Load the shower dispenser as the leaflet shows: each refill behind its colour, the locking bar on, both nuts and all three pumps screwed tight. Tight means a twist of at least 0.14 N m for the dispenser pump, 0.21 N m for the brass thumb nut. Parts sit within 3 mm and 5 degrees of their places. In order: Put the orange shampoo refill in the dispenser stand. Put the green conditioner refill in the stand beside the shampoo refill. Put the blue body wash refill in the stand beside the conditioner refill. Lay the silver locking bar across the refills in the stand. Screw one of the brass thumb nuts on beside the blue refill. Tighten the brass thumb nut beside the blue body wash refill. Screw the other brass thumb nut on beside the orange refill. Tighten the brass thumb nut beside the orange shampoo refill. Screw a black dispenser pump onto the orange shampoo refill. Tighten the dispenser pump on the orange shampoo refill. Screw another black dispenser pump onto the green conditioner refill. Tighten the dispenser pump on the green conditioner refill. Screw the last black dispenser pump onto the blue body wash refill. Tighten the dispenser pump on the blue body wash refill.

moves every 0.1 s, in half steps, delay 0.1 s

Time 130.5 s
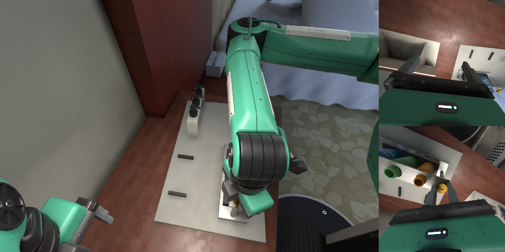C551 R524623289500600500516500401027e538568380 L455592258500600500525500597110e506560183

R504498502499590498500
R503498500500556500500
R503498500500520500500
hold
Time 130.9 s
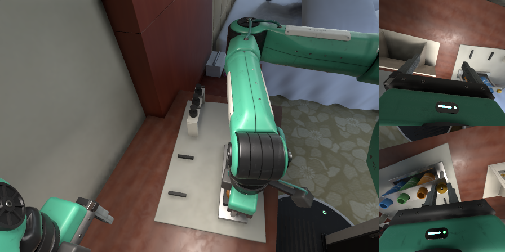C551 R524623289500600500466500406027e538569380 L455592258500600500525500597110e506560183

hold
hold
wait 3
R503500500500510500500
R503500500500516500500
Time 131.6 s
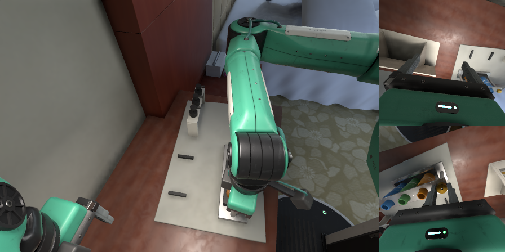C551 R524623289500600500463500407027e538569380 L455592258500600500525500597110e506560183

R503500500500514500500
hold
hold
R503500500500502500511
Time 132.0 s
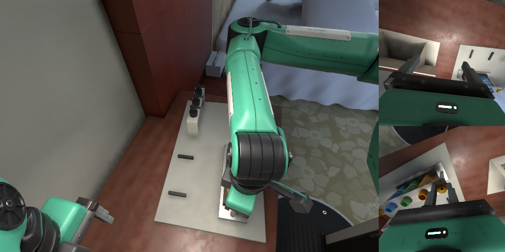C551 R524623289500600500458500409027e538569380 L455592258500600500525500597110e506560183

R503494500
R503472500
R502448506498496501500
R494446529498472501500
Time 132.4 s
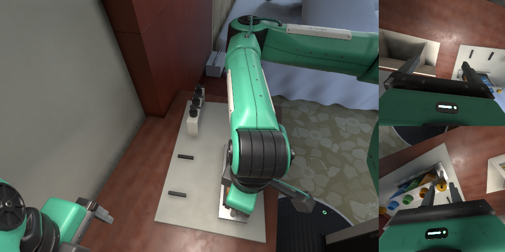C551 R524617289500600500459500409038e538566380 L454592258500600500525500597110e506560183

R487458554500446500500
R482478570500430500500
R478496575499422498500
R476504576500420500500
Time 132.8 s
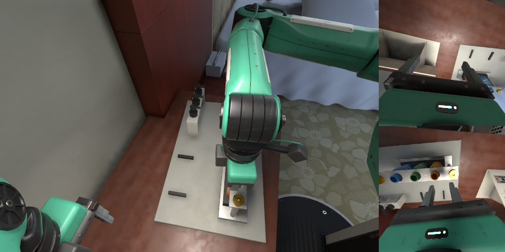C551 R520612303501600499508499400038e544565392 L455592258500600500525500597110e506560183

R478504575500418500500
R481502576500418500500
R479504577501418502500
R479504577501418502500
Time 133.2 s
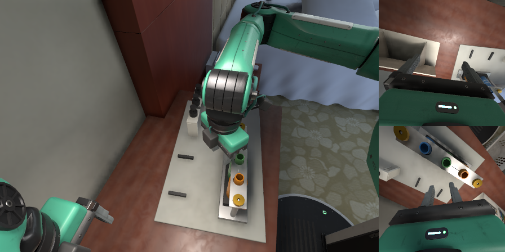C551 R514613319501600500565499424038e552568403 L455592258500600500525500597110e506560183

R479504577500420500505
R478502575500420500500
R478504575500418500500
R478504575500418500500e532502534
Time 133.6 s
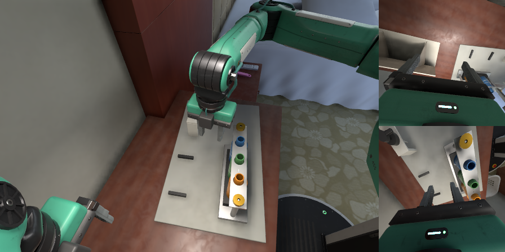C551 R509614336501600500597499476043e560570413 L455592258500600500525500597110e506560183

R479502574501418502500
R481502576501418502500
R481504576500418500500
R478502575500420500500
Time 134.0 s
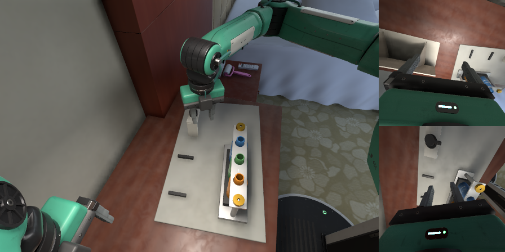C551 R504615353500600500593500537043e568570419 L455592258500600500525500597110e506560183

R478504575500420500500
R478506575501418502500
R480508571501422502500
R485516555500440500500
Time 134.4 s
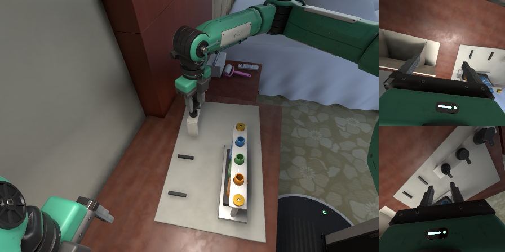C551 R499617369500600500555500584043e574571424 L455592258500600500525500597110e506560183

R490522534500460500500
R495520516503480500500
R501512504
R503506498
